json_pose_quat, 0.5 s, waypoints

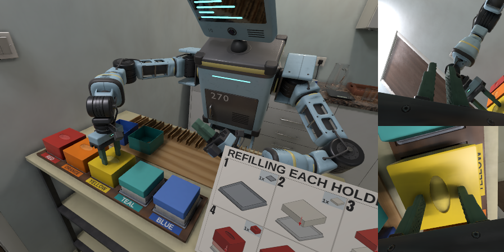R 591 -296 888, 0 1 -100, 100 0 0, 52. L 460 -9 1056, 7 -84 54, -28 -54 -80, 16. Base. Camera 941 195 1339, -78 -38 -49, -46 88 5
{"right": {"position": [0.591, -0.296, 0.888], "rotation": [0.001, -0.705, -0.709, -0.004], "gripper": 0.052}, "left": {"position": [0.460, -0.009, 1.056], "rotation": [0.107, 0.097, -0.468, 0.872], "gripper": 0.016}, "base": [0.000, 0.000, 0.000]}

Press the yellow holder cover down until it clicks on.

{"right": {"position": [0.592, -0.292, 0.913], "rotation": [0.005, -0.705, -0.709, -0.007]}, "left": {"position": [0.462, -0.010, 1.055], "rotation": [0.108, 0.097, -0.468, 0.872]}}
